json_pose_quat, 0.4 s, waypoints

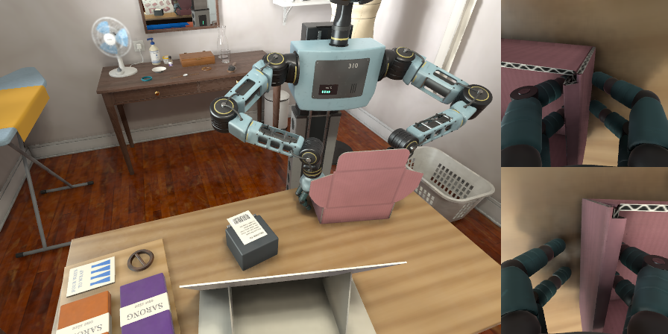R 393 -132 798, -1 15 -99, -4 99 16, 39, tips 18 -28 130, 19 28 131, -19 27 131, -19 -24 130. L 380 99 801, 1 -17 -99, -4 98 -17, 9, tips 18 14 129, 19 -11 128, -19 -12 129, -19 12 129. Base. Camera 1134 -413 1520, -80 6 -60, 9 100 -2
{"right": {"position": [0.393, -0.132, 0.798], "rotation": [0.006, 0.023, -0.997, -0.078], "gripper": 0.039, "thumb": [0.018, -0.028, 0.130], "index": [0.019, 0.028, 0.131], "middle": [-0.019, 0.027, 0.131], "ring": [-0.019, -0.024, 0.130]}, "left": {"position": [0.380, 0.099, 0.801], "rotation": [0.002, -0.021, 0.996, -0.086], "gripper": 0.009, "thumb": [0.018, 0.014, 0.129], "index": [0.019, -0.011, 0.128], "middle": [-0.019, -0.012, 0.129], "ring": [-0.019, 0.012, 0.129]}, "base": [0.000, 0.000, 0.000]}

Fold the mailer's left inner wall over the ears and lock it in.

{"right": {"position": [0.393, -0.131, 0.824], "rotation": [0.003, 0.023, -0.999, -0.049], "gripper": 0.050, "thumb": [0.019, -0.035, 0.133], "index": [0.019, 0.031, 0.131], "middle": [-0.019, 0.031, 0.131], "ring": [-0.019, -0.035, 0.131]}, "left": {"position": [0.381, 0.098, 0.800], "rotation": [0.001, -0.021, 0.996, -0.086], "gripper": 0.000, "thumb": [0.018, 0.010, 0.127], "index": [0.019, -0.004, 0.125], "middle": [-0.019, -0.004, 0.126], "ring": [-0.019, 0.004, 0.126]}}
